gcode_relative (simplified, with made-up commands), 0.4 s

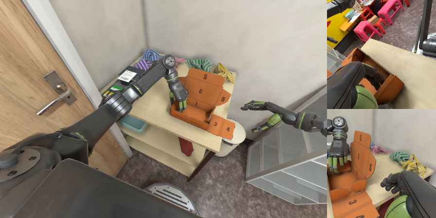R 505 -214 891, -13 61 -78, 83 49 25, 85, tips 15 -3 124, 21 97 125, 4 97 125, -13 97 122, -27 94 107. L 511 110 827, -4 2 -100, 50 86 -1, 32, tips 16 -24 124, 23 -72 125, 7 -70 125, -10 -41 60, -22 -41 54. Base. Camera 94 25 1335, 59 22 -78, 35 -94 0

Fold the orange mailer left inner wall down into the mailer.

T1 G91 G1 X0.0 Y0.0 Z0.0 A0.0 B0.0 C0.0 S84.8
T2 G91 G1 X0.0 Y0.0 Z0.0 A0.0 B0.0 C0.0 S30.8
T2 M100 (thumb) 0.1 -3.2 -0.1
T2 M100 (index) 0.6 -0.4 0.9
T2 M100 (middle) 0.0 3.6 0.0
T2 M100 (ring) -0.4 -0.7 4.2
T2 M100 (little) 0.1 0.2 2.4
